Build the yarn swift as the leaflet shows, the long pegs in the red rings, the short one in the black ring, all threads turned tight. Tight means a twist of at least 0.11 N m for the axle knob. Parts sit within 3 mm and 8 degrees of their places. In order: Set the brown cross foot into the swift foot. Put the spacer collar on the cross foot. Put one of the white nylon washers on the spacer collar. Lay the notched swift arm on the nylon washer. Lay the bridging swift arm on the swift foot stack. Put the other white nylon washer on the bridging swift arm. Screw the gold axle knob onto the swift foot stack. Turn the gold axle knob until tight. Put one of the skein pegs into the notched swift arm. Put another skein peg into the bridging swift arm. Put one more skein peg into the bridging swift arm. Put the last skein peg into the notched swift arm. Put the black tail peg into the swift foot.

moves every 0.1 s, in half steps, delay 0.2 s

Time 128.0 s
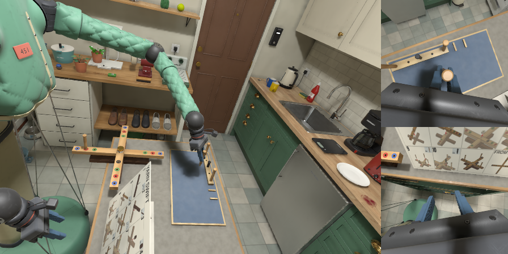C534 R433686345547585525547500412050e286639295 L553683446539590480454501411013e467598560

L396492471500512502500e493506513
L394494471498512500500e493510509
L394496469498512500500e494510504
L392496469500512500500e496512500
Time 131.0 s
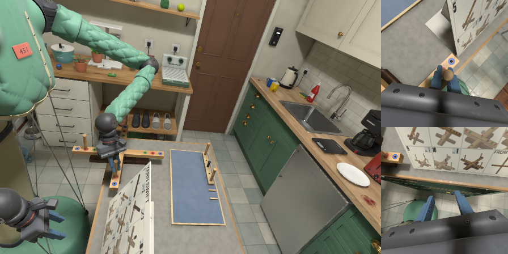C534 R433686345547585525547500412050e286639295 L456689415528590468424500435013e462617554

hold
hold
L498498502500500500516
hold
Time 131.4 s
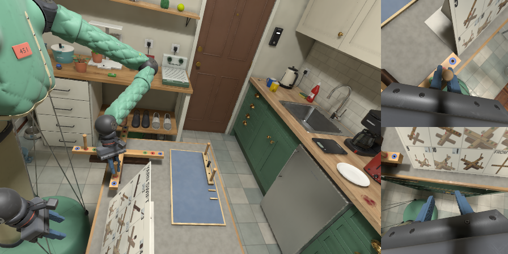C534 R433686345547585525547500412050e286639295 L456692415528590468424500435013e461618554

hold
L498496502
hold
hold
hold
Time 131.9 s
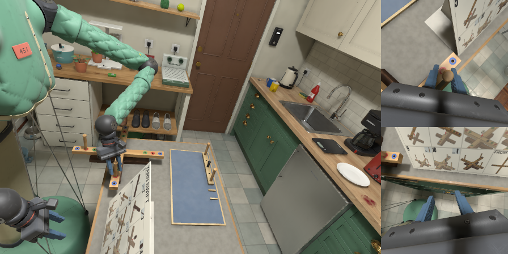C534 R433686345547585525547500412050e286639295 L456692415528590468424500435029e461618554

hold
L498472502e510482499
L498446502e516468501
L498430502e520458501
L498428502e516462501
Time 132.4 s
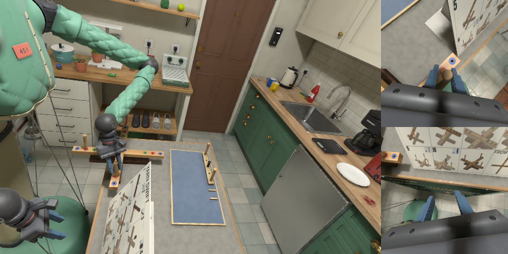C534 R433686345547585525547500412050e286639295 L456688415528590467424500435029e462617555

L504426506e516456505
L515428513500498500500e513452513
L544436531500492500500e504450534
L571450547500488500500e495450548
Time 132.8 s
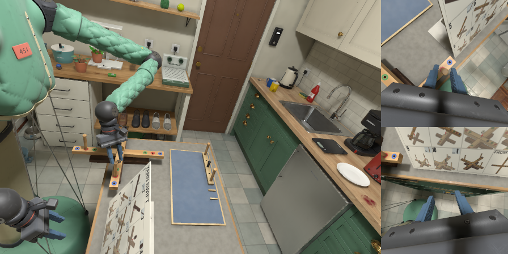C534 R433686345547585525547500412050e286639295 L457673416528590468425500434029e465608555

L588466560500486500500e486456559
L592478562498486500500e480466559
L592490562500486500500e479476551
L592496562500484500500e481480543
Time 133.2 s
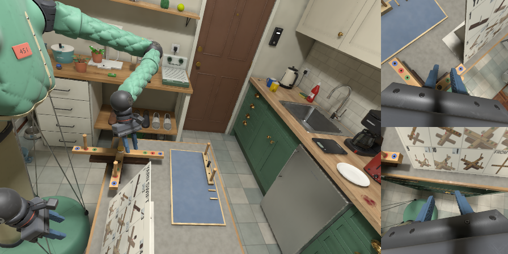C534 R433686345547585525547500412050e286639295 L473664426531590470430500428029e464598565

L594500562500484500500e483480539
L594502564500484500500e482484535
L592506564500486498500e484486529
L594508564500486498500
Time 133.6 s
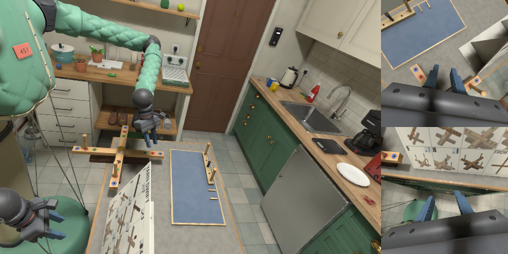C534 R433686345547585525547500412050e286639295 L493664439533590473439499421029e460593576

L594510564500484498500
L592512564500484500500
L592514564500486500500e495496508
L592514560500486498500e498494504
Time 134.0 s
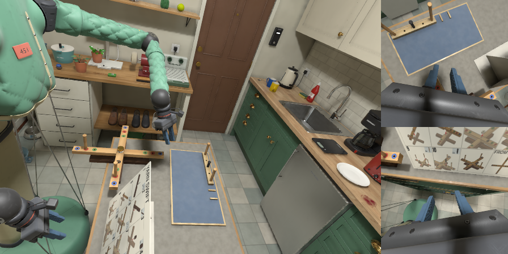C534 R433686345547585525547500412050e286639295 L513667453536590477448499414029e456591582

L594516562500484498500
L590518562500484500500
L590518564500484500500
L590520562500486498500e509502487
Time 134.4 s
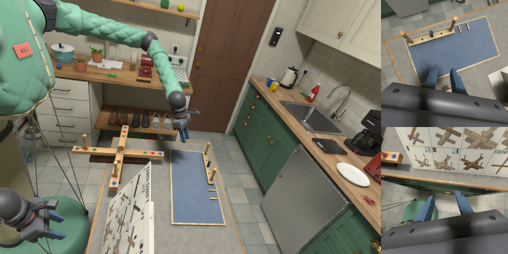C534 R433686345547585525547500412050e286639295 L531670464538590481456499410029e454590584

L588524562500486498500
L588526562502484500500
L586530558502486500500
L582532555500486498500
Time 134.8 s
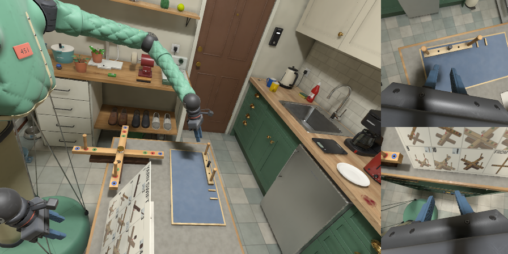C534 R433686345547585525547500412050e286639295 L551675477540590485466499406029e455591583

L561532542500490498500
L538526528500494498500
L515516513
L502504506
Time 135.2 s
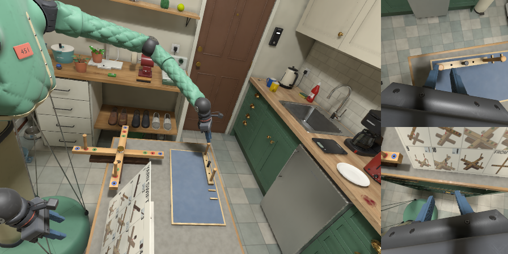C534 R433686345547585525547500412050e286639295 L568683489541591489476500403029e457595578

hold
hold
L498526502e507512484
L498554502e506528476
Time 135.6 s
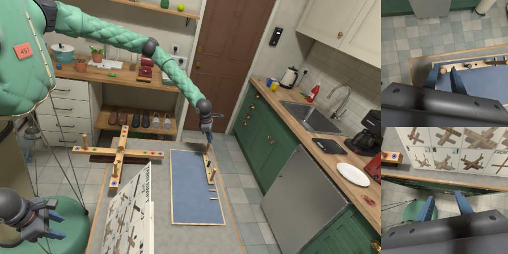C534 R433686345547585525547500412050e286639295 L570685490542590490477500403029e457597577

L498572502e504540472
L498568500e504538472
L496558502
L496540502
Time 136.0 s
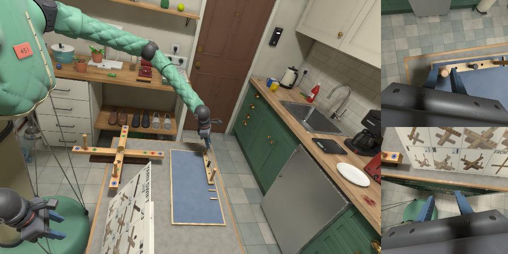C534 R433686345547585525547500412050e286639295 L570696490541590490476500403029e458601575

L498516502
hold
hold
L498496500500498500471
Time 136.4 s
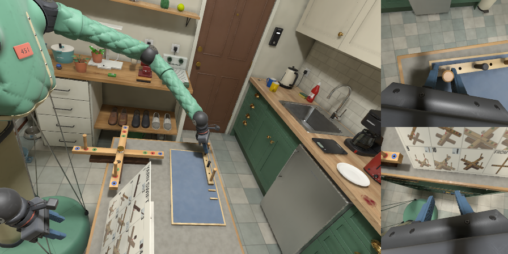C534 R433686345547585525547500412050e286639295 L570704490542590490476500403029e458606572

hold
L498498502500500500500
hold
hold
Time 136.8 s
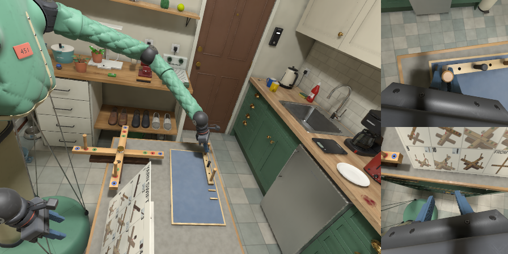C534 R433686345547585525547500412050e286639295 L570704490542590490477500403013e458606572

hold
L496474502
L496452502
L498438502
L494442502
